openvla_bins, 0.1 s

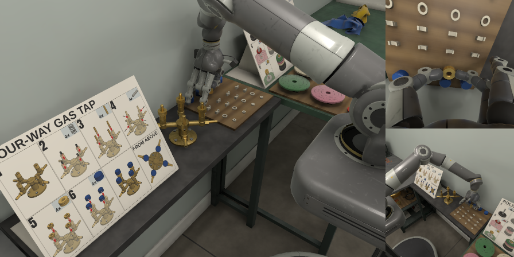R 61 -138 1301, -1 80 59, -54 49 -68, 24, tips 0 -26 157, 30 99 175, 0 21 160, -30 95 175. Base. Camera 727, 0 -79 -61

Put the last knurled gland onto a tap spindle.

129 118 120 128 126 127 15 128 128 128 128 128 128 128 128 128 128 128 128 128 128 128
